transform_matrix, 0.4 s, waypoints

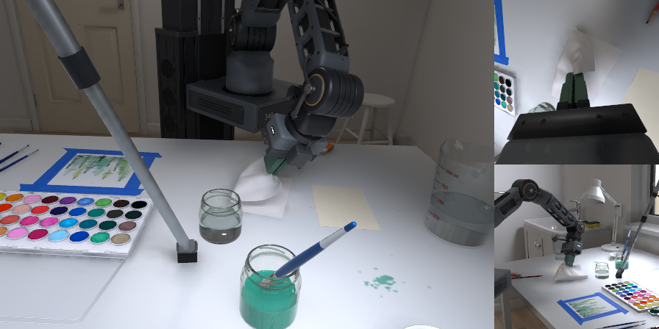R 394 -301 68, -55 4 -83, 43 87 -24, 2. Camera 759 -800 358, -59 68 -43, 74 67 5
matrix: -0.715 0.430 -0.552 0.394 0.492 0.870 0.041 -0.301 0.497 -0.242 -0.833 0.068; gripper: 0.002

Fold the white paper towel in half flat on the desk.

matrix: -0.720 0.416 -0.555 0.393 0.463 0.884 0.062 -0.301 0.516 -0.213 -0.829 0.069; gripper: 0.003
